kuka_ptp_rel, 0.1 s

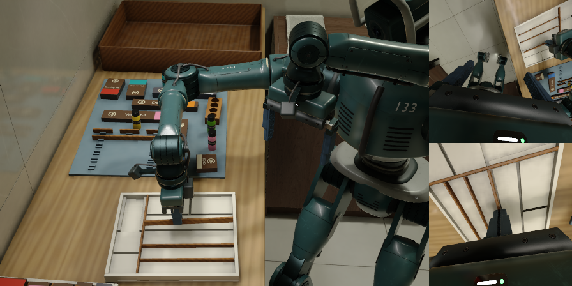R joints 82 54 -79 93 -92 95 91, 489 -290 57, -3 4 -100, -79 -61 0, 4. L joints 140 -1 -109 64 -38 98 -120, 414 -44 348, 0 0 -100, 0 -100 0, 110. Torso joints 373. Base. Camera 1110 297 956, -62 -48 -62, -61 80 0

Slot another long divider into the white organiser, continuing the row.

R: PTP_REL {A1 -0.33, A2 -0.02, A3 -0.12, A4 -0.05, A5 -0.21, A6 -0.38, A7 -0.05}
R: GRIP(0.0)
L: PTP_REL {A1 -0.02, A2 -0.03, A3 0.00, A4 -0.05, A5 -0.01, A6 0.02, A7 -0.02}
